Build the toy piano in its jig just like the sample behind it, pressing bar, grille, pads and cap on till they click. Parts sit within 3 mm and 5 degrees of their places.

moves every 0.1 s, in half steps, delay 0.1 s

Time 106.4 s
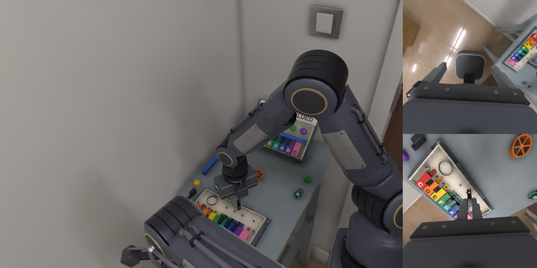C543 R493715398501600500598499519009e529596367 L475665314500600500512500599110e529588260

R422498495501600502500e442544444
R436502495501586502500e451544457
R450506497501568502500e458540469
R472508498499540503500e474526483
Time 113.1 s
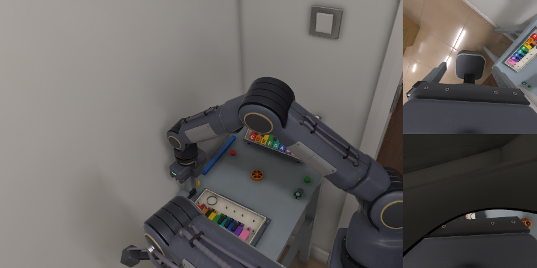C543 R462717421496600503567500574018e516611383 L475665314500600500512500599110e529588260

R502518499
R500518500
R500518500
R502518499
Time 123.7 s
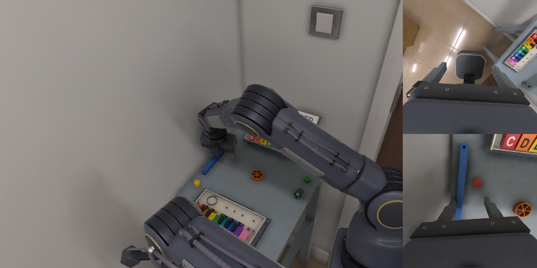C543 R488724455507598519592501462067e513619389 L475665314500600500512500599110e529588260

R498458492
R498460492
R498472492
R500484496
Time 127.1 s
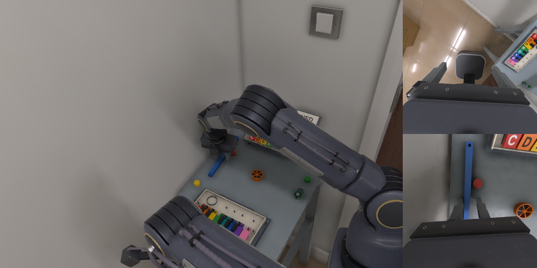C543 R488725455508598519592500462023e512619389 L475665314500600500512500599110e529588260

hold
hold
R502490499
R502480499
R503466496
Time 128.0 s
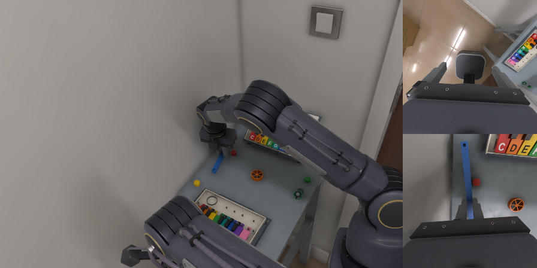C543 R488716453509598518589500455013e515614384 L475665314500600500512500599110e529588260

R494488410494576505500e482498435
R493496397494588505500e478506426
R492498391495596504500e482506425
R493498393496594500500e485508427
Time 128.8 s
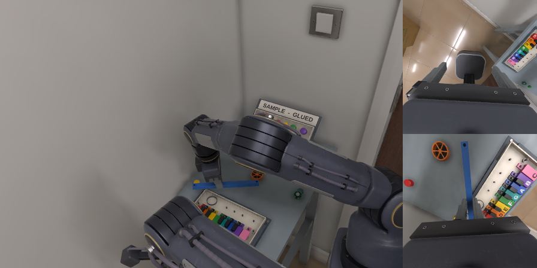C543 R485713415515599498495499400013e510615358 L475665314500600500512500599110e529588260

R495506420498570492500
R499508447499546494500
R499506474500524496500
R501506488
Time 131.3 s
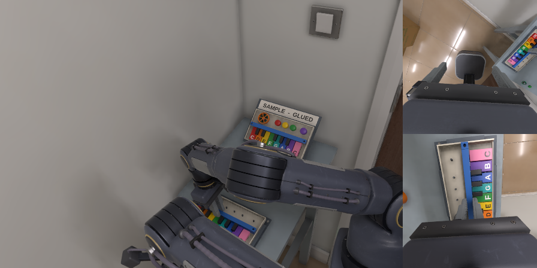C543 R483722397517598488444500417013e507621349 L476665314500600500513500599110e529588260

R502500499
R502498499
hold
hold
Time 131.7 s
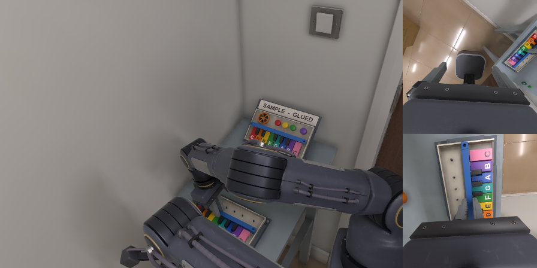C543 R483722397517598488444500417013e507621349 L475665314500600500512500599110e529588260

hold
R502498499500500500510
R502498499500500500504
hold
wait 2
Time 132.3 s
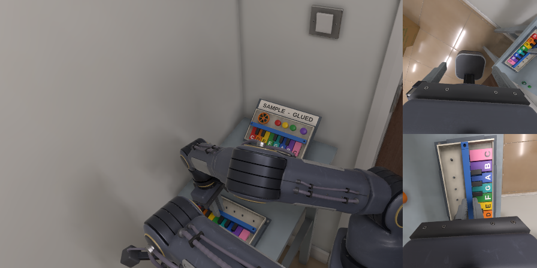C543 R483722397517598488444500417020e507621348 L475664314500600500512500599110e529588260

hold
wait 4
R503498501
R503490501
R503478501e505496491
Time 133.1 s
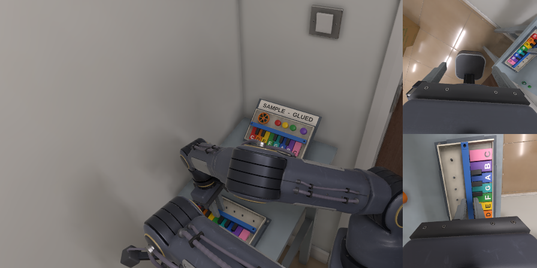C543 R483721397517598488444500417017e507621349 L475665314500600500512500599110e529588260

R504468500
R513468500503496501500
R538476506505490502500
R570486513510482502500
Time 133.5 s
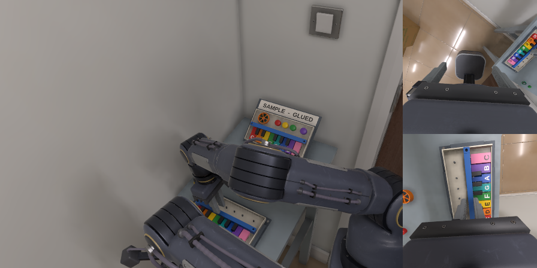C543 R484716398517598489444500417017e509618347 L475665314500600500512500599110e529588260

R603494521515472504500
R627498525519466502500
R641498530522462500500
R643498531521462499500
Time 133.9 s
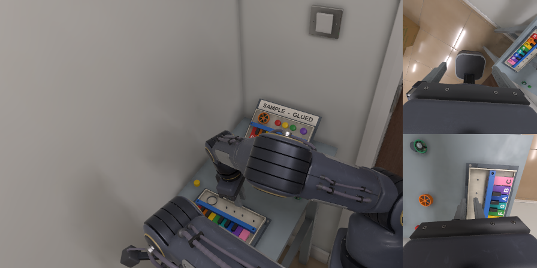C543 R503715402516599501460507409017e517609343 L475665314500600500512500599110e529588260

R638498529521464497500
R635500528520464495500
R608504522518470496500
R583508516513478496500
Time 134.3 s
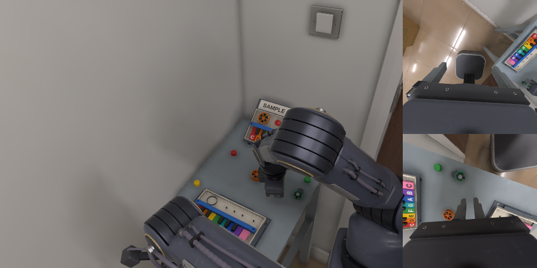C543 R532715408514597519485521403017e528598346 L475665314500600500512500599110e529588260

R545510510509490496500
R519510507
R505506502502500499500
hold
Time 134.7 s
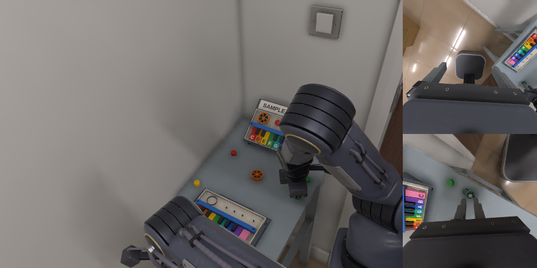C543 R543717410514595527495528404017e531595352 L475665314500600500512500599110e529588260

hold
hold
R502500499500500500506
R503504501
R503508501
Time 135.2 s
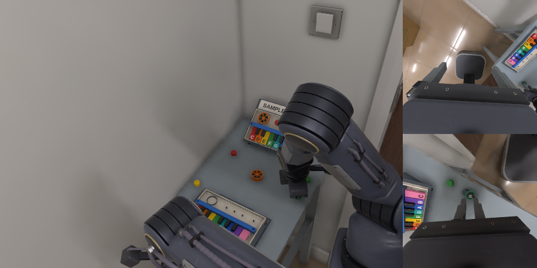C543 R543717410514595527495528404017e531595353 L475665314500600500512500599110e529588260

R504510503
R504512503
R504512503
R503510501
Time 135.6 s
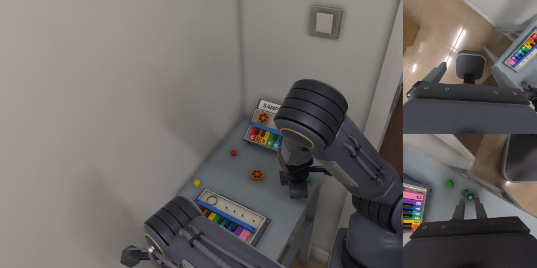C543 R544719411514595527495528404023e530595357 L475665314500600500512500599110e529588260

R503510501
R504510500
R505510502
R504510503500498500500
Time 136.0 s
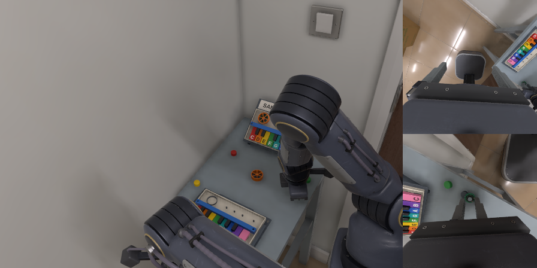C543 R544722411514595527495528404023e529596361 L475665314500600500512500599110e529588260

R504510503
R504510503
R503510501
R501508502
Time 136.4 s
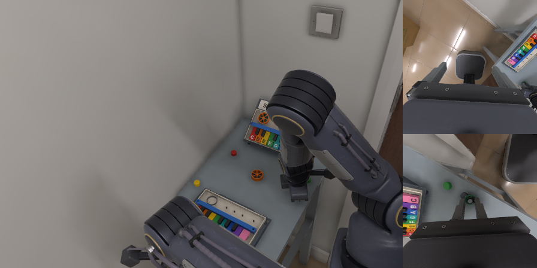C543 R544724412514595527496528404023e528597366 L475665314500600500512500599110e529588260

hold
hold
hold
R504498498500500500485
hold
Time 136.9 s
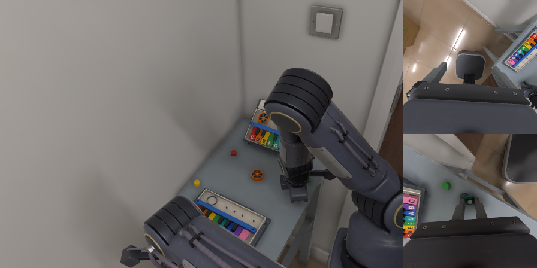C543 R544725412514595527496528404023e527597367 L475665314500600500512500599110e529588260

hold
hold
hold
hold
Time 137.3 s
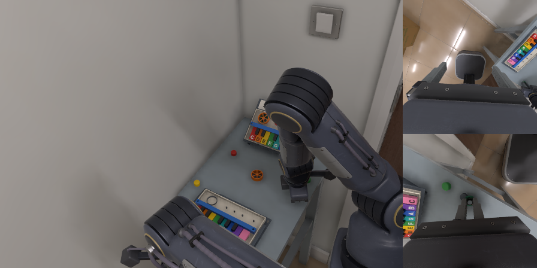C543 R544725412514595527496528404014e527597367 L475665314500600500512500599110e529588260

R500494500
R500484500
R499472498
R497462499499502503500
R481466498
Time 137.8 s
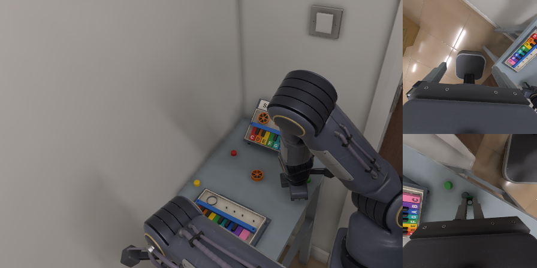C543 R544722412514595527496528404013e529596363 L475665314500600500512500599110e529588260

R455476499495500503500
R427490500491500504500
R400496499487500506500
R384498498486500507500
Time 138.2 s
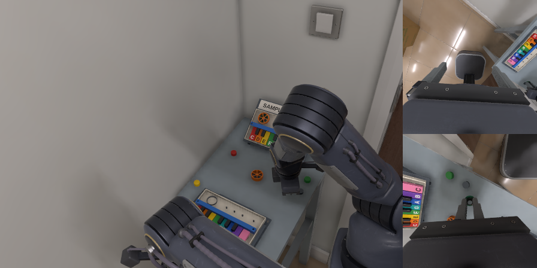C543 R536717412512596523495524403013e528597353 L475665314500600500512500599110e529588260

R381498497486500509500
R379498498485500510500
R377500497485500510500
R379500498485500510500
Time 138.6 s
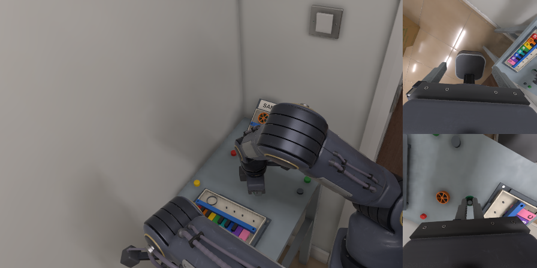C543 R511717412507599514494514401013e521603351 L475665314500600500512500599110e529588260

R381498497486502509500
R393500498488502508500
R413504499490500507500
R442508499492500506500
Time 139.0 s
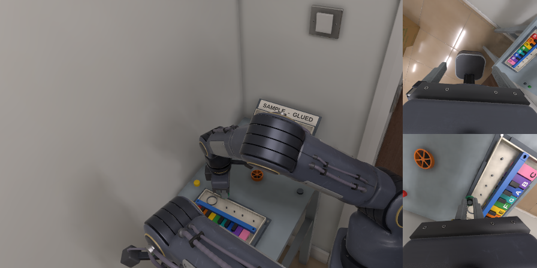C543 R484717411502600503493503400013e513611356 L475665314500600500512500599110e529588260

R469508499
R489506501
hold
hold
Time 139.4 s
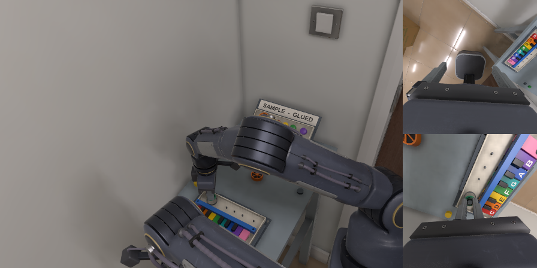C543 R477719411500600500492500400013e511613358 L475665314500600500512500599110e529588260

hold
R502500499
R504504498
R504508498
R504510498
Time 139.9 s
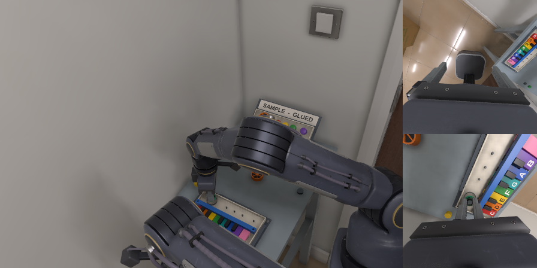C543 R478720411500600500492500400013e511613358 L475665314500600500512500599110e529588260

R502510499
R502510499
R502510499
R502510499
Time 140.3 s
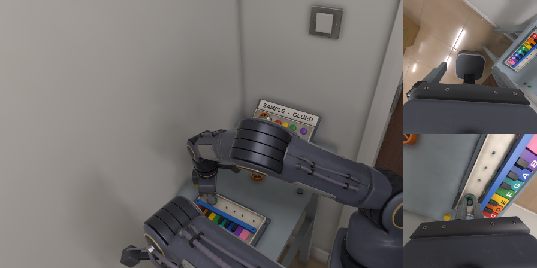C543 R478722411500600500492500400013e510615359 L475665314500600500512500599110e529588260

R502508499
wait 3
R502498499500500500510
R502498499500500500505
hold
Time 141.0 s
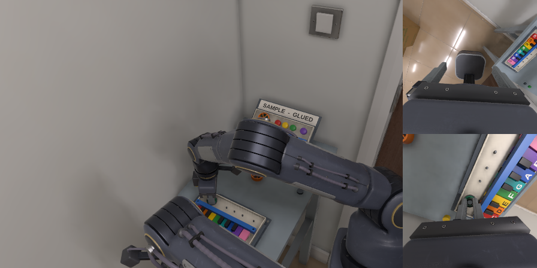C543 R478724411500600500492500400013e509615359 L475665314500600500512500599110e529588260

hold
hold
hold
R502494499
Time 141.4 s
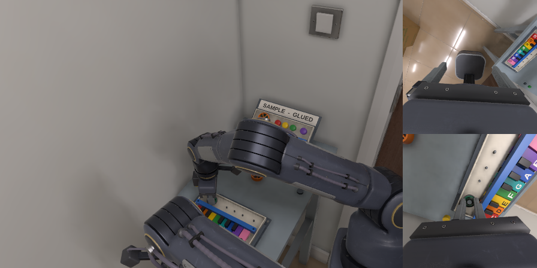C543 R478724411500600500492500400018e509615359 L475665314500600500512500599110e529588260

R502484499
R503470501
R505462502500498500500
R520464510500488500500
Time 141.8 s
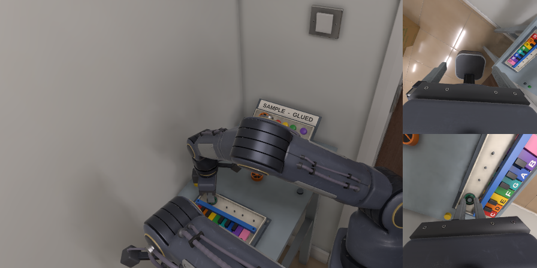C543 R478720411500600500492500400018e511614359 L475665314500600500512500599110e529588260

R545476525500474500500
R573488545500460500500
R595496559500448500500
R608498568500440500500
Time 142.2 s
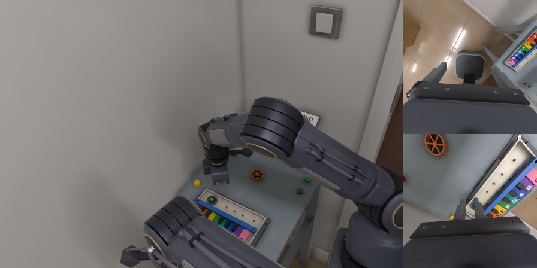C543 R491716420500600500519500402018e518605367 L475665314500600500513500599110e529588260

R610498567500438500500
R603502562500442500500
R583504549500452500500
R558506534500466500500
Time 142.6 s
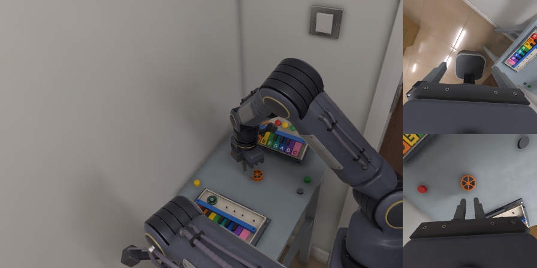C543 R512716432500600500556500417018e529599383 L475664314500600500512500599110e529588260

R530508517500482500500
R511506504
hold
hold
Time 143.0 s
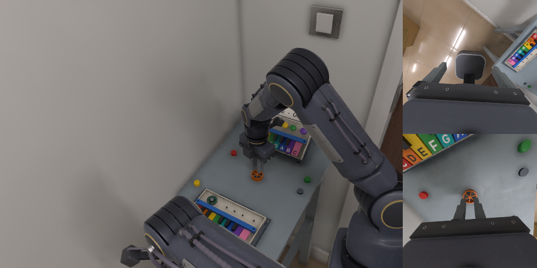C543 R515718435500600500563500422018e531599387 L475665314500600500512500599110e529588260

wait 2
R502502499500500500530
R502504499
R502508499
R501510497
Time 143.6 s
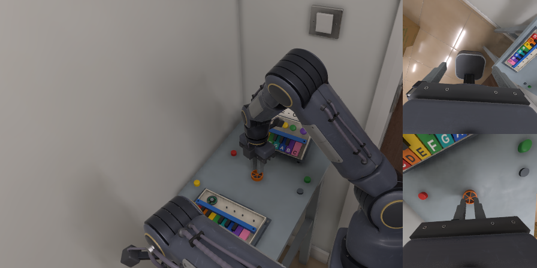C543 R516719435500600500563500422018e530600387 L475665314500600500512500599110e529588260

R501514497502500499500
R501516497
R502518499
R502518499
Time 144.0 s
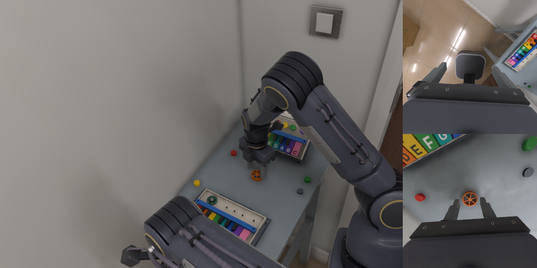C543 R515723435500600500563500422048e528602388 L475665314500600500512500599110e529588260

R502516499
R502512499
R501508497
R501506497
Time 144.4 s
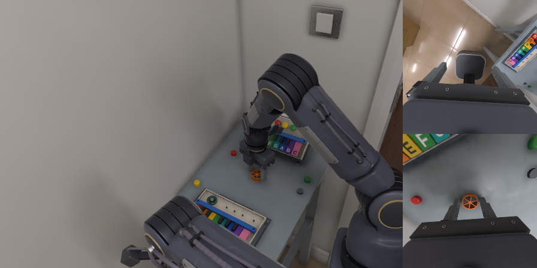C543 R515726435500600500563500422048e527603390 L475665314500600500512500599110e529588260

hold
hold
R502498499
hold
R502498499500500500480
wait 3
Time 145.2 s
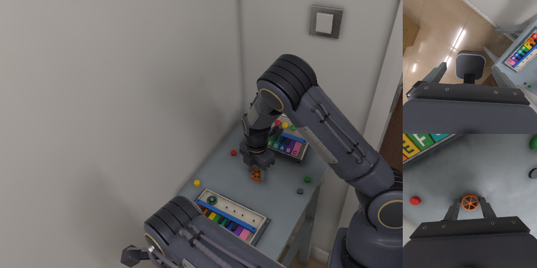C543 R515726435500600500563500422048e527604390 L475665314500600500512500599110e529588260

hold
hold
R501496497
R501488497
